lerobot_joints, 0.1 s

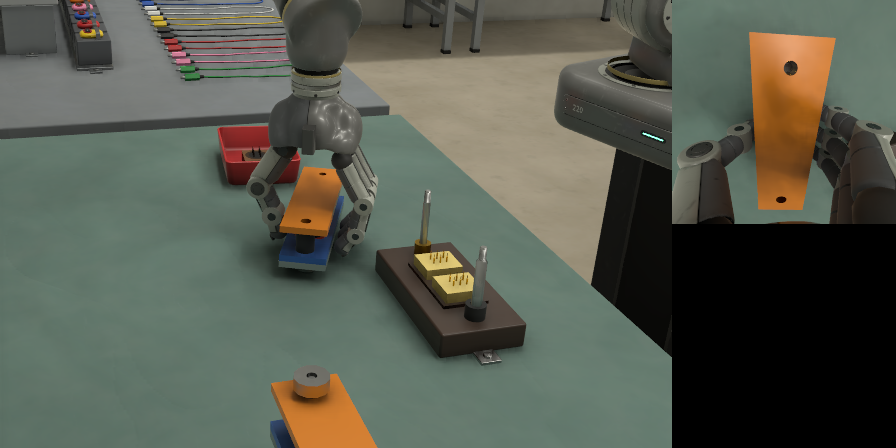R joints 28 34 18 111 -27 45 -150, 550 -111 32, -1 1 -100, -74 68 2, 63, tips 0 -44 176, 30 41 178, 0 42 178, -30 41 178. Torso joints 688. Camera 1179 768 552, -54 -72 -43, -81 58 5
{"j1.pos": 28.1, "j2.pos": 33.5, "j3.pos": 18.3, "j4.pos": 111.0, "j5.pos": -27.0, "j6.pos": 45.0, "j7.pos": -149.5, "grip.pos": 41, "thumb_x.pos": 0.0, "thumb_y.pos": -44.2, "thumb_z.pos": 176.0, "index_x.pos": 30.3, "index_y.pos": 40.9, "index_z.pos": 178.2, "middle_x.pos": 0.0, "middle_y.pos": 41.7, "middle_z.pos": 178.0, "ring_x.pos": -30.3, "ring_y.pos": 40.9, "ring_z.pos": 178.1, "t1.pos": 687.8}

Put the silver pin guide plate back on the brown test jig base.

{"j1.pos": 28.0, "j2.pos": 33.7, "j3.pos": 18.2, "j4.pos": 111.0, "j5.pos": -27.0, "j6.pos": 44.8, "j7.pos": -149.4, "grip.pos": 35, "thumb_x.pos": 0.0, "thumb_y.pos": -39.3, "thumb_z.pos": 176.0, "index_x.pos": 30.3, "index_y.pos": 36.0, "index_z.pos": 178.2, "middle_x.pos": 0.0, "middle_y.pos": 36.8, "middle_z.pos": 178.0, "ring_x.pos": -30.3, "ring_y.pos": 36.0, "ring_z.pos": 178.1, "t1.pos": 687.8}
